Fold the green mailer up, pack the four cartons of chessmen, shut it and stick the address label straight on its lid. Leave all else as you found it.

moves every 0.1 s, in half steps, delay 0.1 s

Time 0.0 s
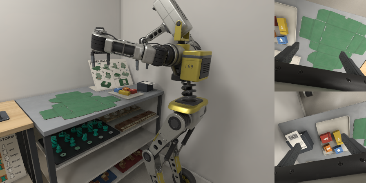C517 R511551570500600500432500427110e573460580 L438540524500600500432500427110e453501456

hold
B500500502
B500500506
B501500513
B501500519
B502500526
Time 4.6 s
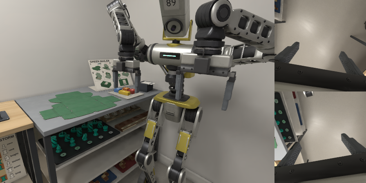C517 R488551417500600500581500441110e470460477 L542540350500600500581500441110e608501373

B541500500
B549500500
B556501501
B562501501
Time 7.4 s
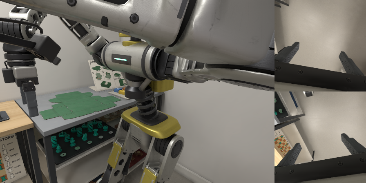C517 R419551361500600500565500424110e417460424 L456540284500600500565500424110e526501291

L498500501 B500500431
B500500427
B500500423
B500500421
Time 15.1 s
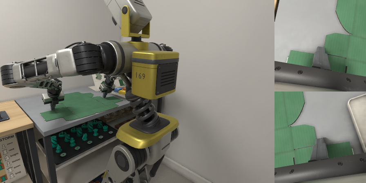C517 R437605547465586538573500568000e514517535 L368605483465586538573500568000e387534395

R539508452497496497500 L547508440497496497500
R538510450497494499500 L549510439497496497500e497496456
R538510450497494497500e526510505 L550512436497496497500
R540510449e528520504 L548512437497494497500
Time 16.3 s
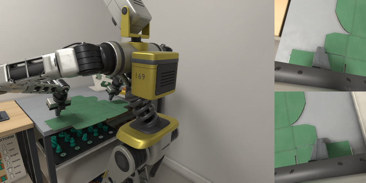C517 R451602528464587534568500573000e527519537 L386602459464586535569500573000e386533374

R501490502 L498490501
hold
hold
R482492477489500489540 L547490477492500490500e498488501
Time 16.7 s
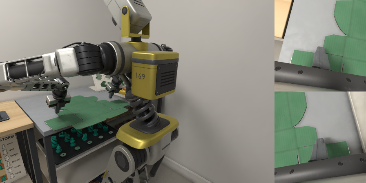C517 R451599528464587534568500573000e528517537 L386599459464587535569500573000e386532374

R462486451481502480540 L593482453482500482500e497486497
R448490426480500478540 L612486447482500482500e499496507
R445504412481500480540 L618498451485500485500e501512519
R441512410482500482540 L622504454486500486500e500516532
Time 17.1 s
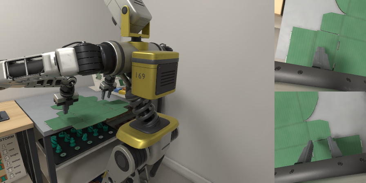C517 R443598517476594523569500573055e516514535 L405597450474593525569500573000e386530374

R441514410484500483540 L622506454486500486500
R445518414485500485530 L622506454486500486500
R454524426487500488500 L619506453488500486500
R474534457493500492500e456524471 L614514457488500487500e519546561
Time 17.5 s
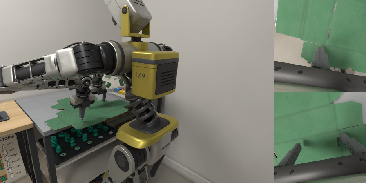C517 R431601498488599512569500573110e496517527 L431598441483597516569500573000e386535382

R489538485e478520483 L602530465490500491500e526554563
R497526499 L559568485499500498500e528558532
L513592501506500504500e523550497
L486550512507500508500e508520494
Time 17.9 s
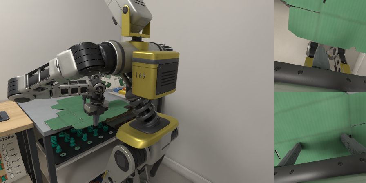C517 R428606494490599510569500573110e490521523 L448608435487598513569500573000e391547393

L480486519507500508500e495488504
L482448518
R503514501 L481438517
L475438523
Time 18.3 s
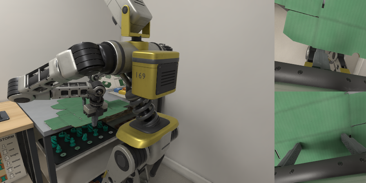C517 R428605494490599510569500572110e490521523 L445605437483597516569500573000e392547393

L467442535
L458452545
L452464548
L449478549
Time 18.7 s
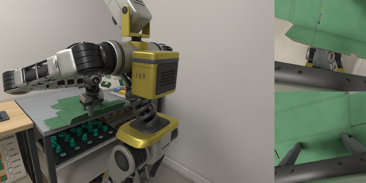C517 R428606494489599510570500572110e490521523 L438594444483597516569500573000e389540394

L447492550
L448510547e495484498
L451520544
L466516529
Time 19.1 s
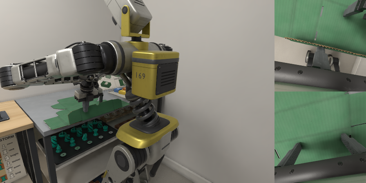C517 R428606494489599510569500572110e490521523 L429594453483597516569500573000e387535393

L486508512
hold
hold
L497468488500500500540
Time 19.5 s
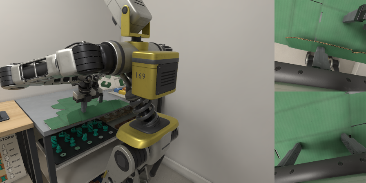C517 R428606494489599510569500572110e490521523 L426596455483597516569500573000e387535393

L498438475500500500540
R509514496499494498500 L499424470501500502540
R511514491499492498500 L492430471504500498540
R511514491 L459456480515498485540
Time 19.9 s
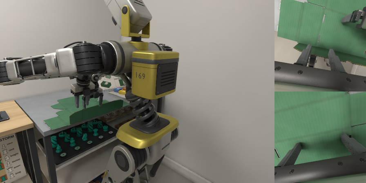C517 R428606494489599510568500573110e490521523 L426583450482597517569500572062e386530390

R510514494 L423484491530498473534
R507502497499500498500 L397496497540498466500
R506480498503502501500 L383494498548498463500
R514468486507504508500 L381492499549498462500
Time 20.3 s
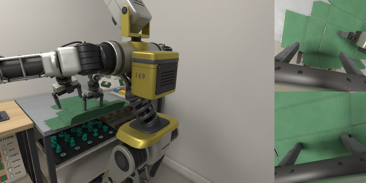C517 R429605493489599510568500574110e490521523 L409579448502592539565469570110e387526362

R537476459509502511500 L382492501550496464500
R559496437512500513500 L392498516550494464500e518516471
R566502430514500514500 L414514548550492464500e499548518
R561504432512500513500 L434530577550490464500e491578551
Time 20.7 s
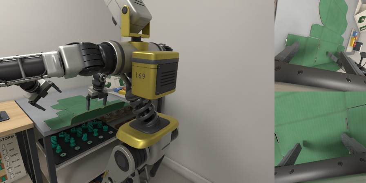C517 R438601483481596518568500573110e491518524 L385578451522568570548430553110e394525345

R548512448507500508500 L441536587549488462500
R530520468504500505500 L444536584549490462500
R515524485 L448532578547490466500
R507526495e493512492 L455528568542490470500
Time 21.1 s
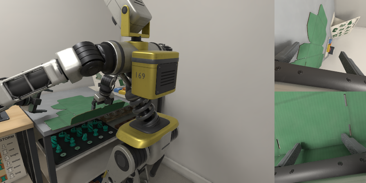C517 R447604474475594523568500573110e487521521 L371586468530532590522406526110e394544359

R502518499e493504492 L473518546528494480500
Re499506498 L494506522
R500504500500500500500
R500502500 L505498502500502500500
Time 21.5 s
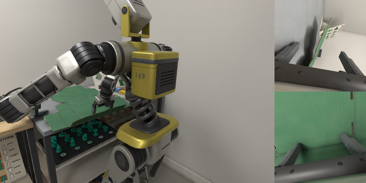C517 R447607473475594523568500573110e486522520 L366589475529513595510401510110e397557374

hold
hold
hold
L501500502
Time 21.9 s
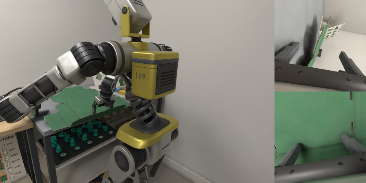C517 R447607473475594523568500573110e486523520 L366589475529513595510401510110e396557374

L510500513500502500500
L529500540499508498500
L547500563499512498500
L553502571499514498500
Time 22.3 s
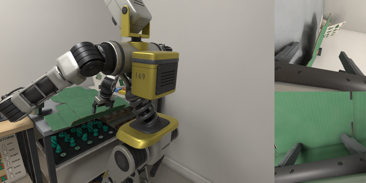C517 R447607473475594524568500573110e486523520 L369588479532513594509401510110e396557377

L554502573499514498500
L554502573497514499500
R492496507 L544500560498512501500
R476482525500504500500 L524500531
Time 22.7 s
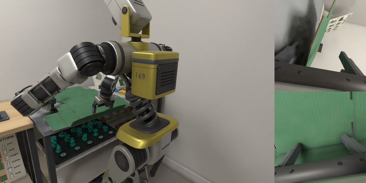C517 R447607473475594523568500573110e486523520 L382589497543513589509401510110e398558390

R457472542
R447482550
R454500545e503488503
R473520528
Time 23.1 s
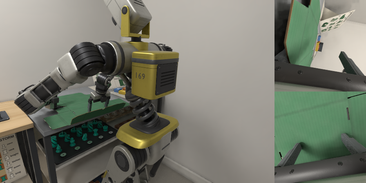C517 R440603481476594524570500572110e488519522 L384589499544513589510401510110e398558394

R489526511500500500500 L500500500
R499518503
R499514503
hold
hold
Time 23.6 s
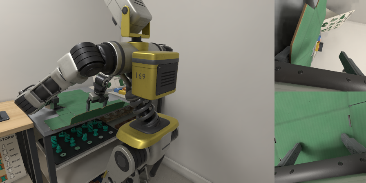C517 R436605484475594524570500572110e488520522 L384589499544513589510401510110e398558394

L507492495517504515460
L516484487532510530460
L518478482539512538460
L519478483540512540460
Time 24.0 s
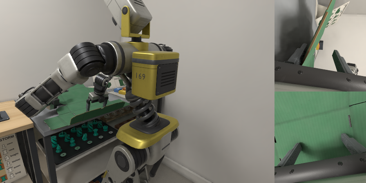C517 R436605484475594524570500571110e488520522 L386587497546507588525403494059e399560392

L519482483539514538460
L521480483537516539469
L522480480537518537500
L524480479537520537500
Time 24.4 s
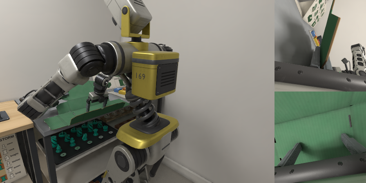C517 R436605484475594524570500571110e488519522 L390582493555495584549421463004e401563392

L528484478533518538500
L531486474530516542500
L536488468531512544500e495498467
L539490464533508545500
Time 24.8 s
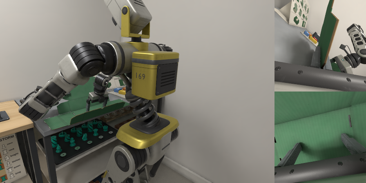C517 R436605484475594524570500571110e488520522 L395578487564489576563451439003e402564392

L543494458533504545500
L546498455533504543500
L552504453531502544500
L548510459529502540500
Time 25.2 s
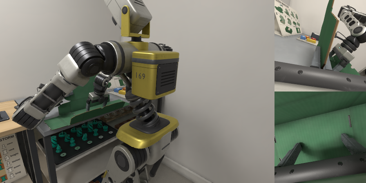C517 R436605484476594524570500572110e488520522 L404576478569488572571492430003e404566381

L512510493
L475508530495502504500
L472508533488500498500
hold
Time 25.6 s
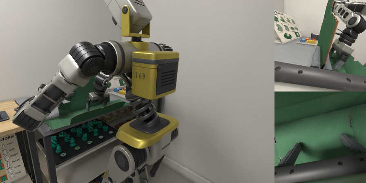C517 R436605484475594524570500572110e488520522 L404576478571488570571507430003e405568379

hold
hold
R525492524489502509460 L500506506
R551472550475502519460e614476572 L500504506
R569470567466500527460e663474580
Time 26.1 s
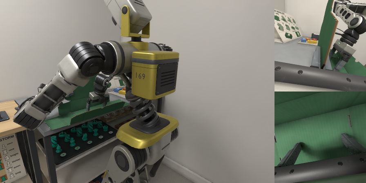C517 R438604486474594521570503571098e492519524 L404576478570488570571506430003e404567381

R575480567463498530460e688486563 L501506502495500504500
R568490571463498526460e684496537
R557494576466496518470 L498506501
R543494578469496515500
